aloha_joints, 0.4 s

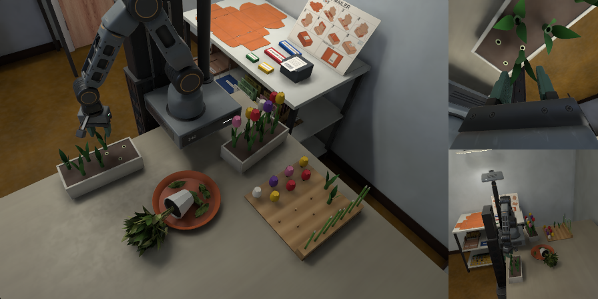R joints 99 15 130 0 34 -64, 9 -333 178, 0 0 -100, -57 -82 0, 45. Torso joints 516. Base. Camera 895 -476 1058, -49 41 -77, 59 81 5
[1.722, 0.261, 2.277, -0.003, 0.601, -1.114, 0.48, 0.516, 0.000, 0.000, 0.000]

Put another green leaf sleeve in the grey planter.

[1.718, 0.328, 2.272, -0.003, 0.538, -1.109, 0.46, 0.516, 0.000, 0.000, 0.000]
